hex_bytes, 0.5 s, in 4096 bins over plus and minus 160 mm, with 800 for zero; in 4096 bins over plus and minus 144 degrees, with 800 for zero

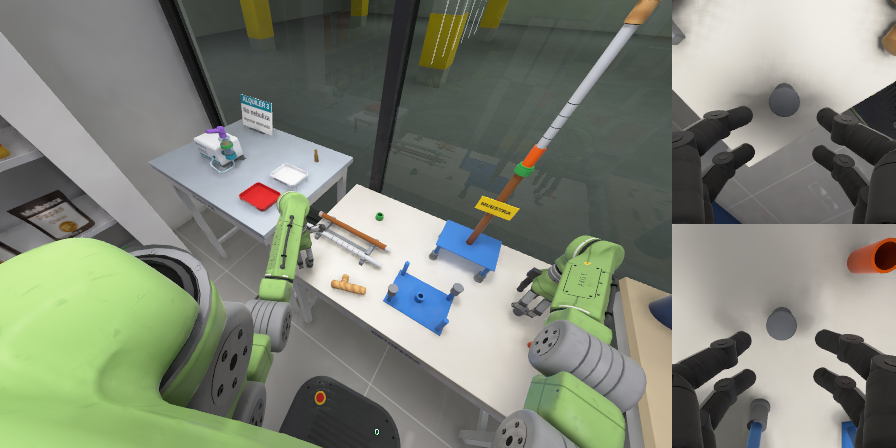R 594 689 286, 0 100 0, -66 0 -75, 52, tips 19 -34 147, 18 34 147, -18 34 147, -18 -34 147. L -120 690 453, 0 100 0, 33 0 -94, 52, tips 19 34 146, 18 -34 146, -18 -34 147, -18 34 147. Base. Camera 1464, 0 75 66, 100 0 0

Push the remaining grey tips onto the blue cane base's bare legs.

8157F18BE800800800A858008467F18007A47F48007A17F480085C7F480D80C8B6800800800AA78007BF80080083D8028008418018007BF801800800800
